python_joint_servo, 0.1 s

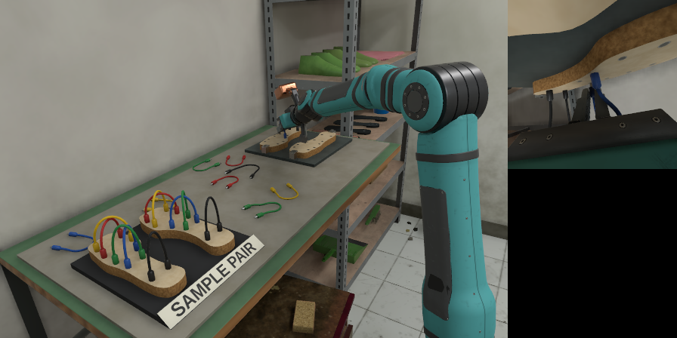R joints 36 9 99 37 19 -42, 778 -476 65, 77 -33 -55, 39 92 0, 10. Camera 47 670 490, 56 -73 -39, -81 -58 -6
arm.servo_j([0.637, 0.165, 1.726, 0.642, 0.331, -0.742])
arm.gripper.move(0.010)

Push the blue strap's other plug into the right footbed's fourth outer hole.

arm.servo_j([0.632, 0.185, 1.717, 0.543, 0.353, -0.657])
arm.gripper.move(0.000)
